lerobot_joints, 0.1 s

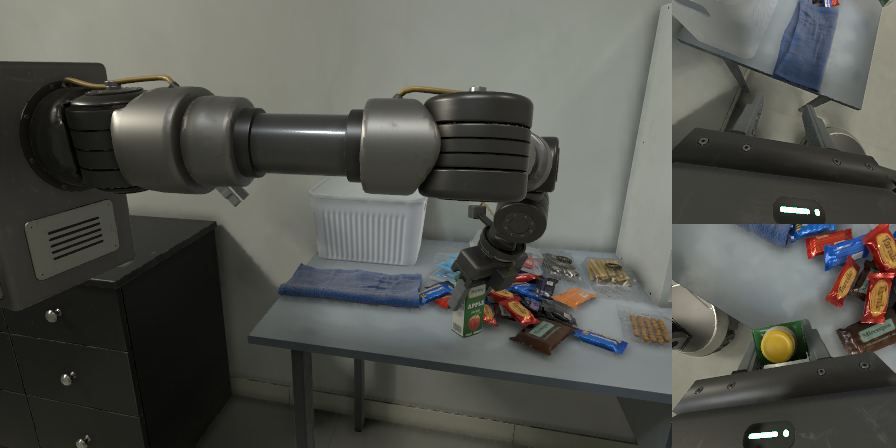R joints 95 84 -108 83 -60 23 41, 448 -599 816, 28 36 -89, 79 -61 0, 46. L joints 95 21 -99 95 -41 2 -86, 589 -20 912, 20 -62 -75, -95 -31 0, 55. Torso joints 645. Camera -309 -697 1197, 86 40 -31, 41 -91 -2
{"right_j1.pos": 94.9, "right_j2.pos": 83.6, "right_j3.pos": -108.1, "right_j4.pos": 82.5, "right_j5.pos": -59.5, "right_j6.pos": 23.5, "right_j7.pos": 40.8, "right_grip.pos": 42, "left_j1.pos": 94.8, "left_j2.pos": 21.5, "left_j3.pos": -99.1, "left_j4.pos": 95.2, "left_j5.pos": -41.2, "left_j6.pos": 1.7, "left_j7.pos": -86.4, "left_grip.pos": 50, "t1.pos": 645.3}

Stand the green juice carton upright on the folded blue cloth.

{"right_j1.pos": 98.6, "right_j2.pos": 83.0, "right_j3.pos": -107.8, "right_j4.pos": 90.6, "right_j5.pos": -59.7, "right_j6.pos": 18.5, "right_j7.pos": 51.8, "right_grip.pos": 39, "left_j1.pos": 94.7, "left_j2.pos": 21.5, "left_j3.pos": -99.1, "left_j4.pos": 95.2, "left_j5.pos": -41.1, "left_j6.pos": 1.6, "left_j7.pos": -86.6, "left_grip.pos": 50, "t1.pos": 646.6}
